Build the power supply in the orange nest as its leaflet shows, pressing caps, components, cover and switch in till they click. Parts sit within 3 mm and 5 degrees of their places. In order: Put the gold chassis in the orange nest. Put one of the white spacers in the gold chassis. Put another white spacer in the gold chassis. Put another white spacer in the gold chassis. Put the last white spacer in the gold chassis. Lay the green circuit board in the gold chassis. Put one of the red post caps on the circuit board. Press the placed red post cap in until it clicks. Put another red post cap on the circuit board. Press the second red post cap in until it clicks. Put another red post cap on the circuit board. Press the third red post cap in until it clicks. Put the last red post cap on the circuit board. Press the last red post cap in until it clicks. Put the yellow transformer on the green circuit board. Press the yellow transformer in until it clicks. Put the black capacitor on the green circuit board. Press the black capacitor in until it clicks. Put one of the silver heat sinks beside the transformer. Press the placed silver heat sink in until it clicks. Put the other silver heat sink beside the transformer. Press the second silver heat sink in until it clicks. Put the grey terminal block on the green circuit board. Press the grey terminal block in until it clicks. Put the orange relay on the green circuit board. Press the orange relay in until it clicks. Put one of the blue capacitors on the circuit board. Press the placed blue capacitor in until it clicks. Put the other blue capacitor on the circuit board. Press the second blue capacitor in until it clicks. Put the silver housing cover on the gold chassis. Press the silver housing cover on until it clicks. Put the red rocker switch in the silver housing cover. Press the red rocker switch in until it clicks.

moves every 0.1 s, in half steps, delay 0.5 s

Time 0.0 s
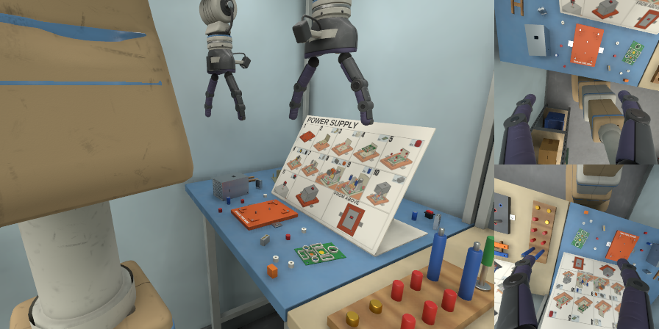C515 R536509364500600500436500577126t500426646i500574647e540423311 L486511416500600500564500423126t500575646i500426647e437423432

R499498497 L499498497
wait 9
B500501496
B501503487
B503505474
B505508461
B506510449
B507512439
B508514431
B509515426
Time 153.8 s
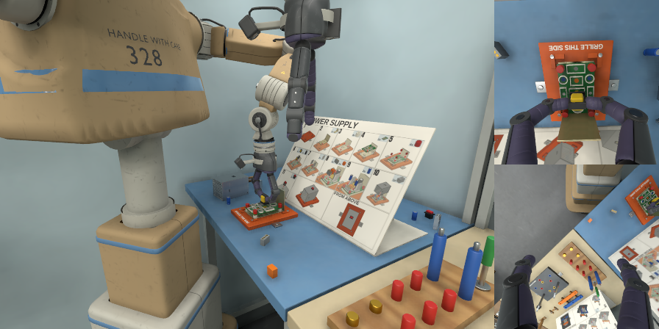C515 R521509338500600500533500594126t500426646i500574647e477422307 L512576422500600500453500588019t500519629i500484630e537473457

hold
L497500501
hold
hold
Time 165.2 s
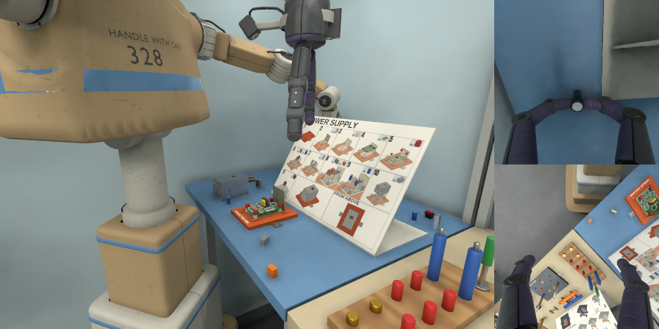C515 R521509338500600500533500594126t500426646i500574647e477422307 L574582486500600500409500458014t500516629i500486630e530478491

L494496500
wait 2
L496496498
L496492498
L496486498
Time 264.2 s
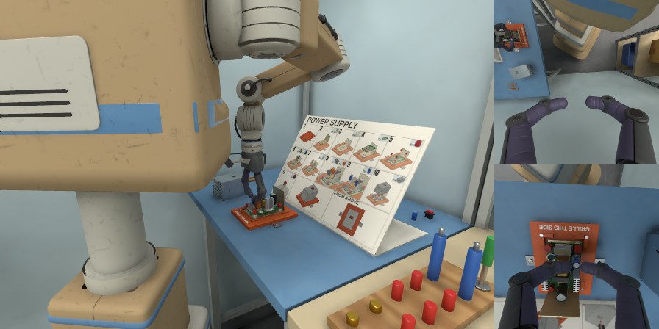C515 R504575424500600500455500589013t500484630i500514631e549480414 L412480424500600500409500459025t500521630i500480630e360413407

Ri500495500
Rt500503500i500495500
Rt500504500i500495500
Rt500502498i500496497
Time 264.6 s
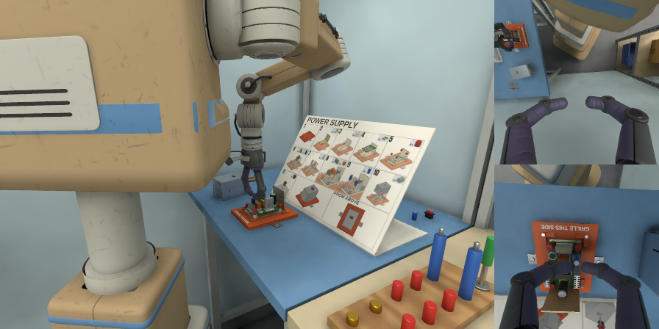C515 R504573424500600500455500589008t500488630i500512631e549479413 L412480424500600500409500459025t500521630i500480630e360413407

Rt500511492i500482488
Rt500509493i500486490
R498500499t500504498i500492496
R498506499t500501500i500498500
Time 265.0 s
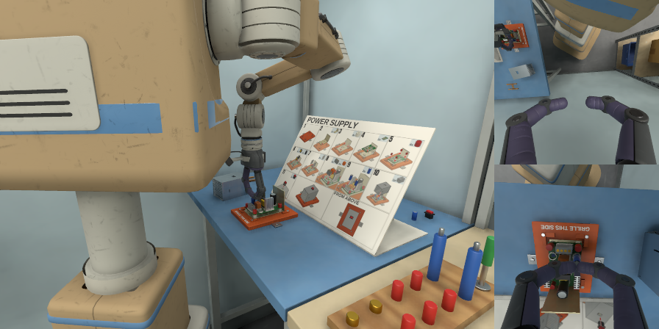C515 R504574424500600500455500589000t500492630i500507631e549479413 L412480424500600500409500459025t500521630i500480630e359413407

R499510497t500500499i500499500
R500512496t500500499i500499499
R500516494t500510493i500484489
R502520494t500519485i500473475
R502522494t500524480i500467466
R502522494t500523482i500467469
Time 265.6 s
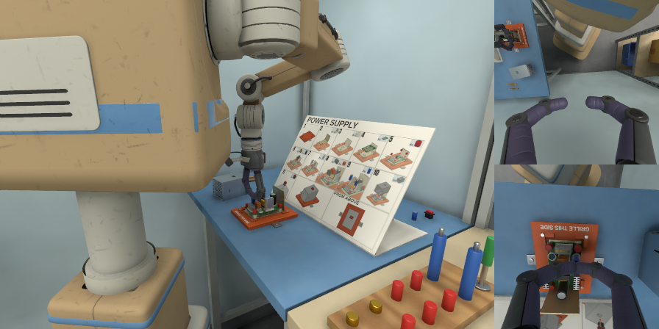C515 R504575424500600500455500589000t500493630i500505630e549480414 L412480424500600500409500459025t500521630i500480630e359413407

Rt500523483i500467470
Ri500466470
hold
Rt500523483
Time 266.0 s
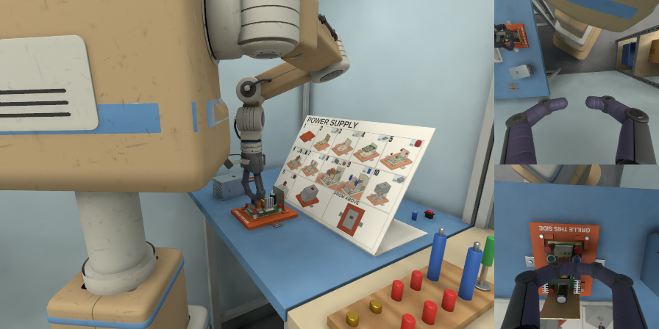C515 R504576424500600500455500589000t500494626i500505627e549481413 L411480423500600500409500459025t500521630i500480630e360413407

hold
R502522494
R502524494
hold
R501498498500500500500
hold
Rt500523481i500466467
Rt500523480i500466466
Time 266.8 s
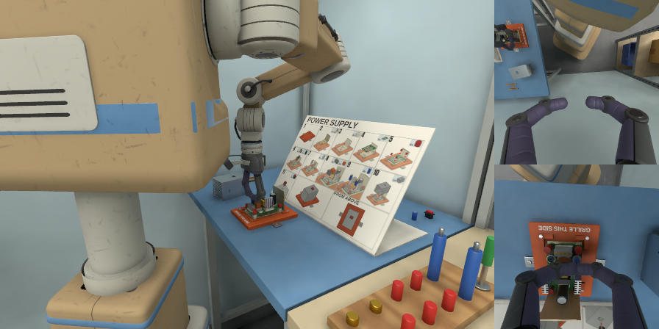C515 R504576424500600501455499589000t500494626i500505626e549481413 L411480424500600500409500459025t500521630i500480630e360413408

hold
hold
R501498498t500519485i500471474
R501488498t500506495i500488491
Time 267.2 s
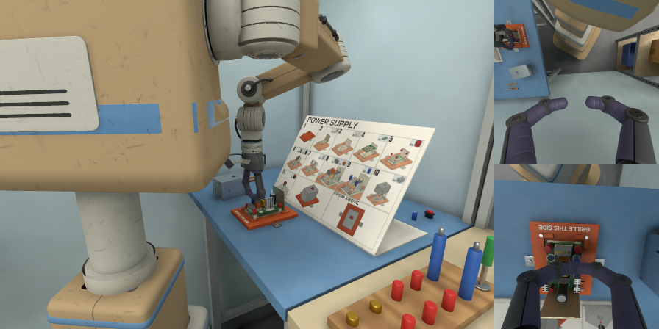C515 R504575424500600501455499589000t500495628i500504629e549481413 L412480424500600500409500459025t500521630i500480630e360413407

R503474499t500493501i500506500
R506458496t500495502i500505502e507462499
R522434490t500488502i500513502e520438489 Le502500501
R540412488i500511502e533418473
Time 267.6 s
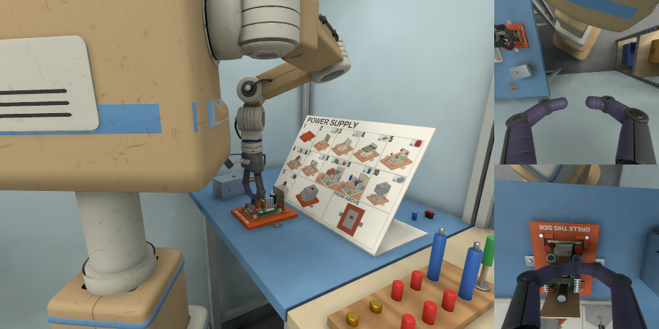C515 R504575424500600501455499589000t500495628i500505629e549481413 L412480424500600500409500459025t500521630i500480630e360413407

R555402488501500498500t500493500e545410456
R562400491e548410442
R569402496501500498500e548422431
R571404502501500498500e544432427
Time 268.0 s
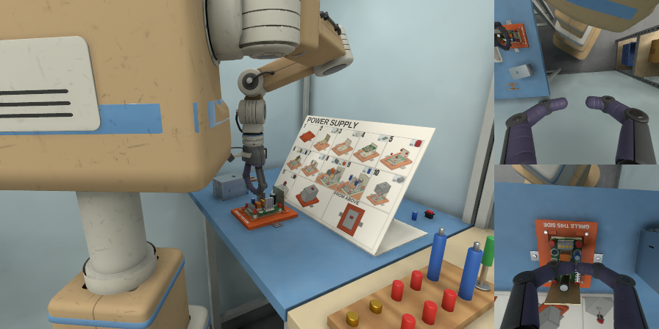C515 R506567424500600501455499589004t500488630i500509630e552473412 L412480424500600500409500459025t500521630i500480630e360413407

R573410507501500498500e537444427
R578412511501500498500e528452429
R582418517501500498500e520462437
R587426521502500496500e514466447
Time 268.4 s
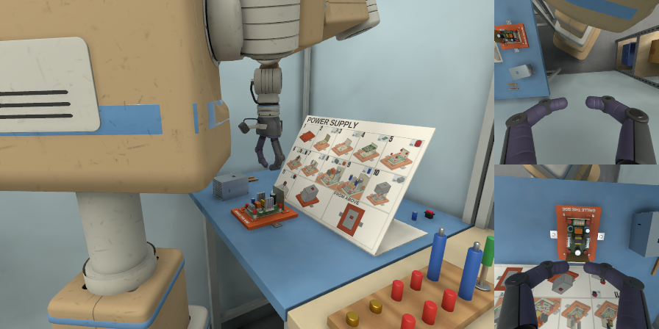C515 R519546422500600503455498589020t500481630i500518631e562455399 L412480424500600500409500459025t500521630i500480630e360413407

R595432527e508474460
R598442530502504496500e498472473
R600454536503514499500e494478489
R603464539503524497500e491488505
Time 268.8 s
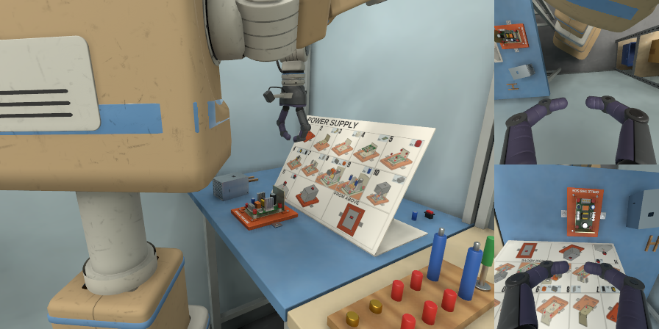C515 R536529425500600504455497589020t500481630i500518631e569445383 L412480424500600500409500459025t500521630i500480630e360413407

R607480540503532497500e490498520
R607496539503536499500e487504531
R608512532503540499500e489516541
R607528523501542498500
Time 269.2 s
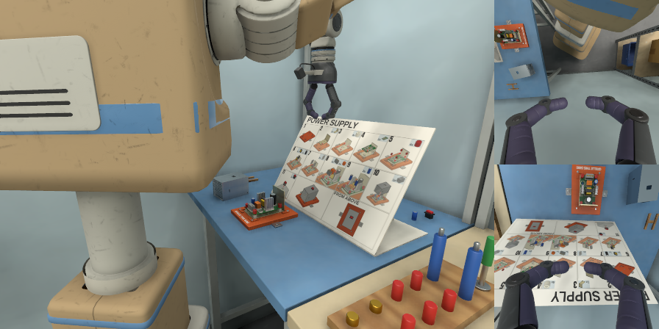C515 R556517431500600505459495591020t500481630i500518631e570440376 L412480424500600500409500459025t500521630i500480630e359413407

R602546510500546500500
R596562499500548500500
R585576484500550500500
R574582468498550499500
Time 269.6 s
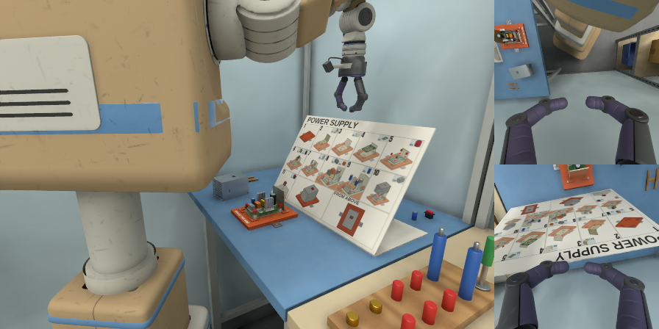C515 R579516439501600506483494598020t500481630i500518631e568441382 L412480424500600500409500459025t500521630i500480630e359413407

R565586454500550500500
R556586443500548500500e524574489
R548584433497546501500
R535582428495544502500
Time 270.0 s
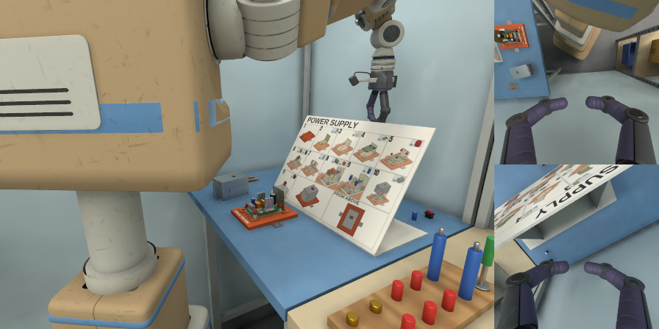C515 R599528439500600505517495598020t500481630i500518631e568451390 L412480424500600500409500459025t500521630i500480630e359413407

R518584425497542503500
R503582425497540501500
R496578431498534499500
R495570446498526499500
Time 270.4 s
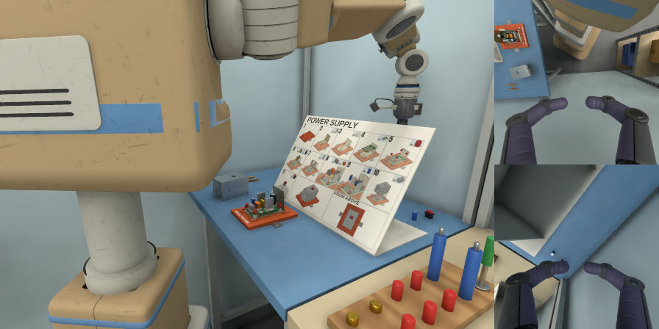C515 R612547428500600503550497587020t500481630i500518631e573465388 L412480424500600500409500459025t500521630i500480630e359413407

R493552469500514500500
R494534489
R495516496
R497504497500500500500
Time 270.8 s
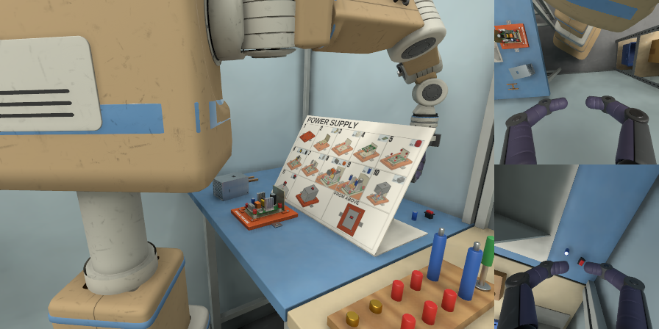C515 R614565413500600500572500569020t500481630i500518631e578474377 L412480424500600500409500459025t500521630i500480630e359413407

hold
hold
hold
hold
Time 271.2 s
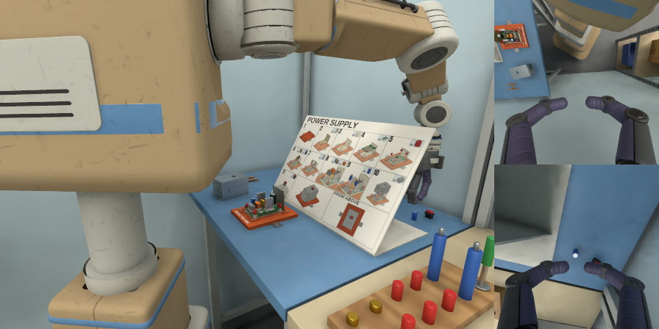C515 R614574409500600500577500564020t500481630i500518631e579478375 L412480424500600500409500459025t500521630i500480630e359413407

R496494498
R496494500
hold
hold
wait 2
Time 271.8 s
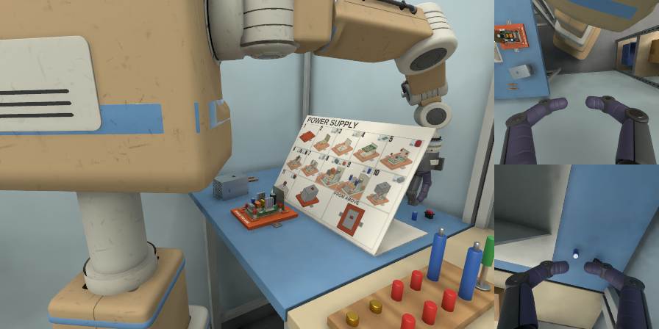C515 R614575409500600500577500564020t500481630i500518631e579478375 L412480424500600500409500459025t500521630i500480630e359413407

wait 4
R495502496
R495508496
R495516496
R497520497501500498500
R497520497
R496516498t500505500i500495500
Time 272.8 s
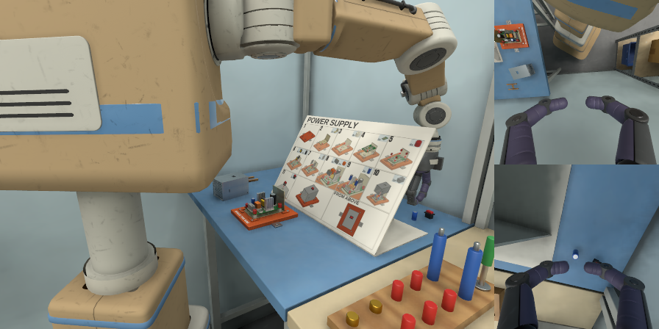C515 R614574409500600500577500564020t500481630i500518631e579478375 L412480424500600500409500459025t500521630i500480630e359413407

R496510498
R496506498t500505500i500495500
Rt500503500i500495499
R497498497t500503501i500495500
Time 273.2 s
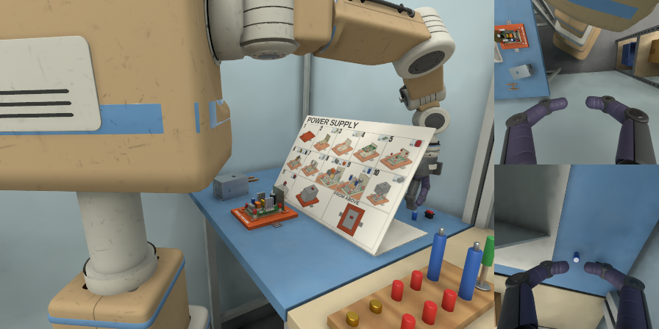C515 R613579409500600500577500564020t500481630i500518631e578481376 L412480424500600500409500459025t500521630i500480630e359413407

Rt500503500i500495500
Rt500499500i500499500
Rt500500498i500497497
Rt500502498i500495497
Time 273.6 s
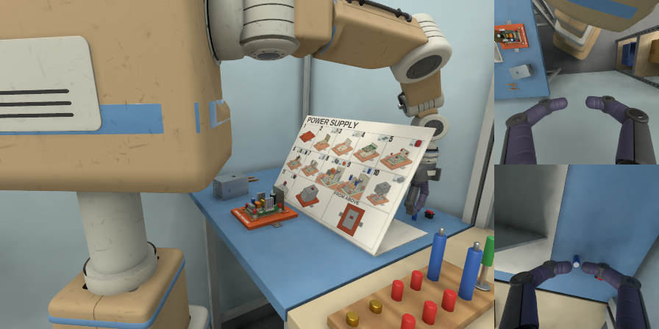C515 R613582409500600500577500564010t500486630i500513631e578482376 L412480424500600500409500459025t500521630i500480630e359413407

hold
Rt500504499
Ri500495498
Rt500504498i500493497
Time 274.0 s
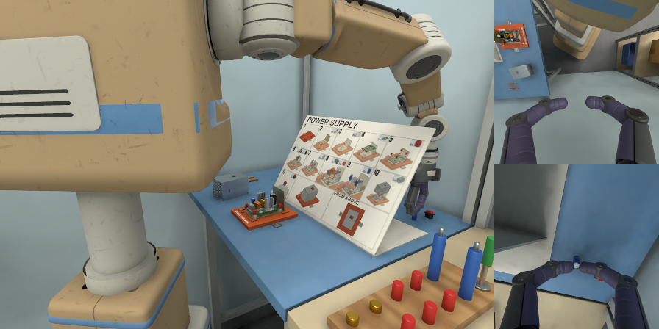C515 R613582409500600500577500564007t500487630i500511631e578482376 L412480424500600500409500459025t500521630i500480630e359413407

R498496499t500505497i500492496
R498490499
R496482498
R497468503
R500454511500496500500
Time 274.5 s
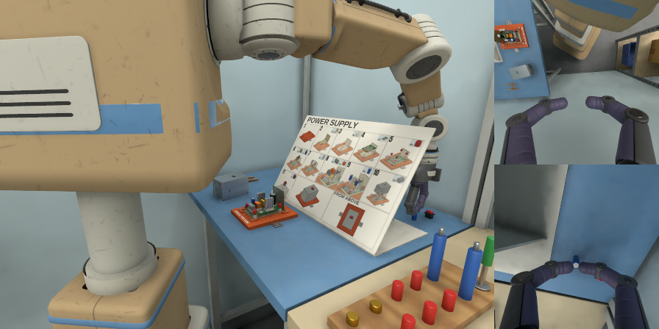C515 R613582409500600500577500564006t500488630i500510630e578482376 L412480424500600500409500459025t500521630i500480630e359413407

R500436530500488500500
R497420549500482500500
R492406560503478499500
R485402561503476499500
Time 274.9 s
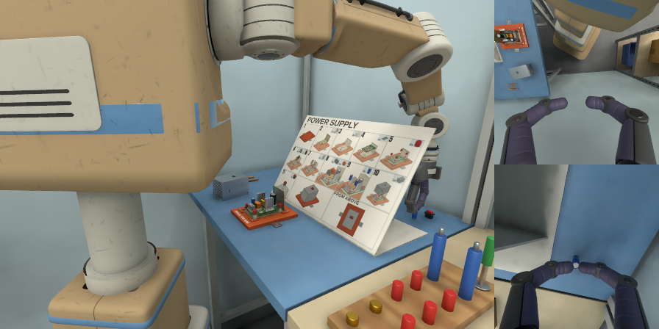C515 R613579410500600500577500564006t500487630i500510630e578481376 L412480424500600500409500459025t500521630i500480630e359413407

R475400559503472499500
R463402556503470497500
R452404552503470497500
R444406546503468499500e478446521
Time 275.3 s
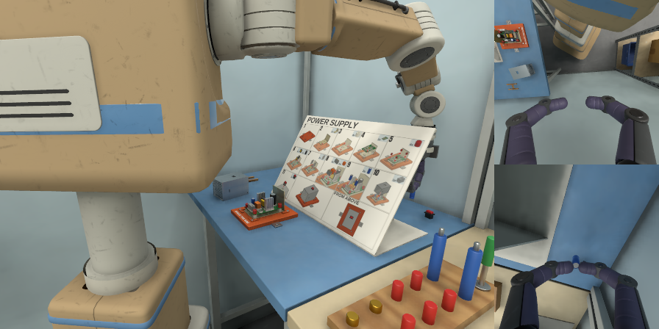C515 R614563419500600501569499573006t500487630i500510630e576474382 L412480424500600500409500459025t500521630i500480630e359413407

R434406544503466499500e479442515
R426410536502464496500e481440505
R418414531502464496500e479438498
R412420524503464499500e478438495
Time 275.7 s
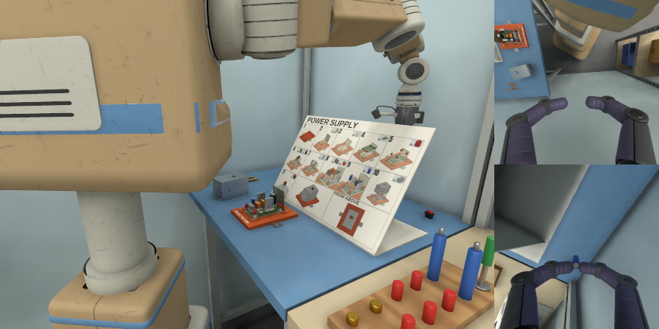C515 R608543432501600504552496585006t500488630i500510630e572464389 L412480424500600500409500459025t500521630i500480630e359413407

R407426515503464499500e480442491
R400430510501464498500e476446494
R399440503499466497500e474452495
R394448499499466497500e471454497
